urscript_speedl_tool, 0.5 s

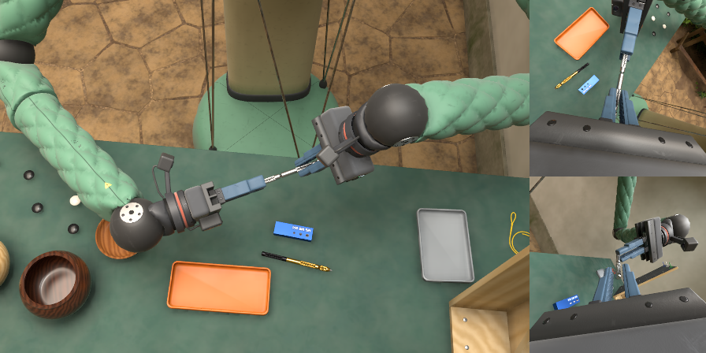R 6 862 393, 93 -1 36, 10 -95 -29, 18. L 88 850 422, -55 84 2, -36 -26 90, 8. Camera 1840, 2 90 43, 100 -2 0

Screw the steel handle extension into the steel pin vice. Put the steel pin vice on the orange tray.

speedl(in_tool([-0.001, 0.003, 0.003, 0.00, 0.01, 0.61]), a=5) # right
rq_move(239) # right
speedl(in_tool([0.000, 0.000, 0.000, 0.00, 0.00, 0.00]), a=5) # left
rq_move(255) # left
